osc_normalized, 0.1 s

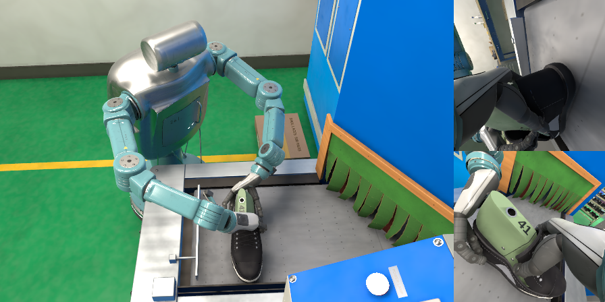R 713 -213 95, -18 16 -97, 67 74 0, 62, tips 18 8 124, 22 86 124, 4 84 125. L 663 -162 72, 59 -57 -57, 74 67 9, 94, tips 15 8 124, 21 -100 126, 4 -102 125. Camera 1135 -699 1135, -49 49 -73, 73 69 -3

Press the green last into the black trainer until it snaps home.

[0.000, 0.000, 0.000, 0.000, 0.000, 0.000, 0.00, -0.006, -0.042, 0.006, 0.000, 0.031, 0.006, 0.000, 0.018, -0.001, -0.003, -0.001, -0.010, -0.027, 0.034, 0.027, -0.95, 0.000, 0.000, 0.000, 0.000, 0.000, 0.000, 0.000, 0.000, 0.000]
